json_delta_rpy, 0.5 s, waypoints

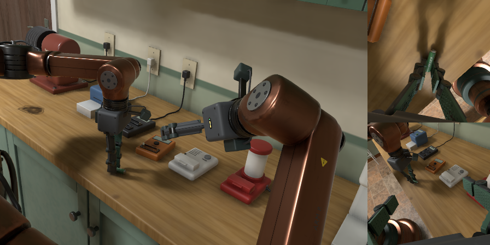R 509 -281 1154, 38 73 -56, 89 -46 1, 138. L 522 -7 925, 0 0 -100, -90 -43 0, 13. Camera -8 -619 1468, 73 53 -44, 63 -77 11

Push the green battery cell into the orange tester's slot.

{"right": {"position": {"x": -0.3, "y": 0.3, "z": 0.3}}, "left": {"position": {"x": 28.1, "y": -2.9, "z": 60.0}, "rotation": {"roll": -2.1, "pitch": -6.0, "yaw": -3.2}, "grip": 0.00}}
